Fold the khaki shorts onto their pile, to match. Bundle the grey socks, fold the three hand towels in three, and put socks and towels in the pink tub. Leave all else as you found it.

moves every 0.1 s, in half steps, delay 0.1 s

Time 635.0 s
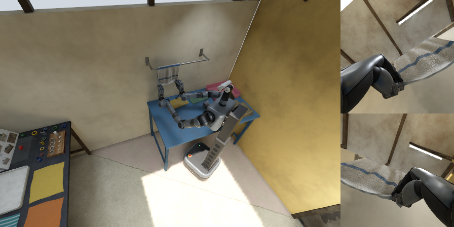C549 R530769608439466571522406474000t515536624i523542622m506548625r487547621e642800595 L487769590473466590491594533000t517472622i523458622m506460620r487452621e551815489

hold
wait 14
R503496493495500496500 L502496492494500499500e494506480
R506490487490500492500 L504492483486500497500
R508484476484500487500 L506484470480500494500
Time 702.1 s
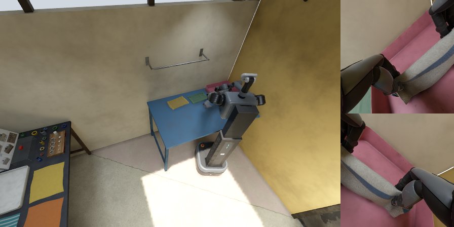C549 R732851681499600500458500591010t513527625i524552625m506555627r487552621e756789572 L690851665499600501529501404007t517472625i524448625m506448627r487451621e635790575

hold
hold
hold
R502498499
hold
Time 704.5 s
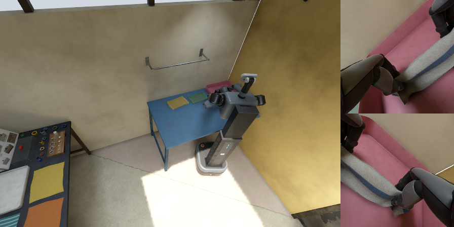C549 R733859677499600501458499591010t513527625i524552625m506555627r487552621e756792570 L691860661500600501529501404007t517472625i524448625m506448627r487451621e637792572

hold
Rt509549477 Lt506452477
Rt507541484i498481492m500488494r500501500 Lt504459484i498519491m500510494r500495502
Rt504511499i501510502m500514501r499516503 Lt501490499i501490502m500484501r498477504
Rt503476501i503536502m500537500r497538503 Lt500526501i503464502m500461500r496457502
Rt504467499i505549499m500540499r496541500 Lt500537498i504454499m500460498r496459499
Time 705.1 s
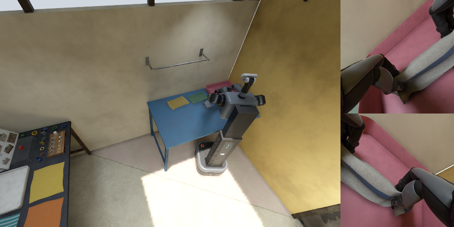C549 R733859677500600501458499591016t513526625i524556626m506561627r486562623e756792570 L691860661500600501529501404013t517470625i524441627m506438628r486438624e637792572

Rt503461495i505546495m500534496r497534497 Lt500544495i504457495m500466496
Rt501480496i503534492m500527493r499516497 Lt500533492i503470492m500473493r499487497
Rt500494499i502522492m500519494r499507498 Lt500522493i502482493m500480494r499492498
Ri501510496m500513496 L500500500t500506498i500499500
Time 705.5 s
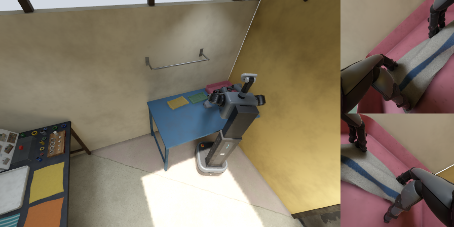C549 R733860677500600501458499591096t517490623i529606624m506606623r483601622e756792570 L691861661499600501529501404096t517516621i529393623m506395623r483402622e637792572

Ri500496501m500497501 Lt500488504i499508503m500507502r500502499
Ri499493503m500491504 Lt500471507i499517505m500518504
R500500500i499494502m500490504 Lt501458506i498522505m500521504
Lt501465503i499520502m500517501r500504500
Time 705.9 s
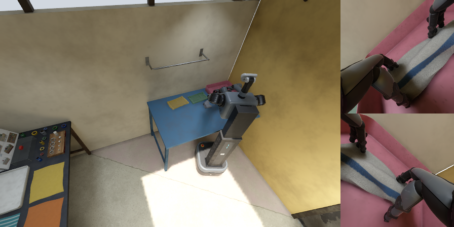C549 R733860677500600500458499591096t517491623i529603625m506606623r482602621e756792570 L691861661499600501529501404083t517501625i528403626m506400624r483402621e637792572

Lt500485501i499510500r501506500
Lt500505500i500499498m500503500r501506500
Lt499514499i501494498r500505500
Lt500514498i501494498m500499500r500504500
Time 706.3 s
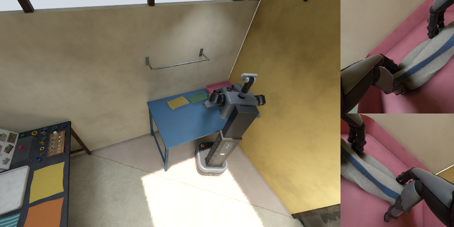C549 R733860677500600501458499591095t517491623i529602625m506602625r482602621e756792570 L691860661499600501529501404052t517482627i527415627m506412624r483408621e637792572

L497502499t500511498i501495499m500499500
Lt500508498r500503500
Li500499500m500501500r500503500
R502502499 L500500500t500503499i500499500r500503500
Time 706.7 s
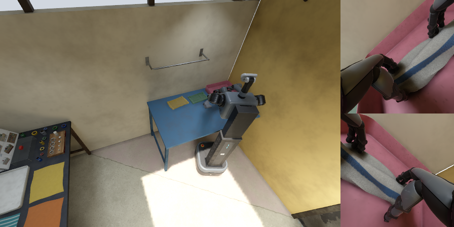C549 R733860677500600501458499591095t517491623i529602625m506602625r482602621e756792570 L690861661499600501529501404069t517496625i528409625m506411624r484412621e637793572

Lr500503500
Lt500501500m500501500
hold
R501500502 Lt500501500i500500499
hold
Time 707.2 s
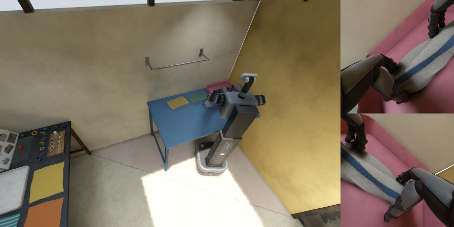C549 R734860677500600501458499591095t517491623i529602625m506602625r482602621e756792570 L690861661499600501529501404071t517498624i528409625m506412624r484415621e637793572

hold
Lm500501500r500501500
L499500498
hold
Rm500499499 Lm500501500
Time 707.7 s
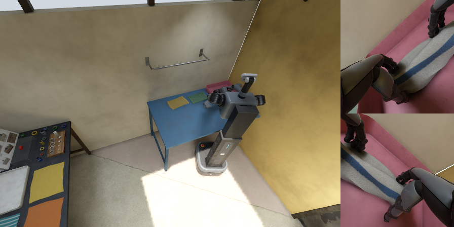C549 R734860677500600501458499591094t517491623i529602625m506602625r482602621e756792570 L690861661499600501529501404071t517499624i528409624m506412624r484416621e637793572

L498502501
hold
hold
Rm500500501
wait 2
R502502499
hold
